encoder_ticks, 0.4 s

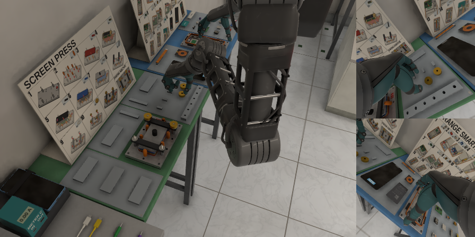R joints -66 -6 23 136 40 -39 -33, 158 -340 91, 0 0 -100, 100 0 0, 96, tips 15 -12 123, 21 106 124, 4 106 125, -13 107 122. L joints -8 17 -66 112 -31 -73 60, 242 -43 50, -1 0 -100, -98 20 1, 36, tips 15 -22 124, 24 -72 125, 6 -72 125, -10 -40 66. Torso joints 566. Base. Camera 83 781 801, 13 -67 -73, -98 -21 2
1292,1979,2312,3600,2503,1603,1669,96,15,-12,123,21,106,124,4,106,125,-13,107,122,1958,2244,1296,3319,1690,1220,2728,36,15,-22,124,24,-72,125,6,-72,125,-10,-40,66,566,0,0,2048

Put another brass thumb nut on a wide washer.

1291,1980,2312,3600,2505,1603,1669,96,15,-12,123,21,106,124,4,106,125,-13,107,122,1950,2206,1282,3285,1659,1212,2745,36,15,-22,124,24,-73,125,7,-72,125,-10,-40,66,566,0,0,2048
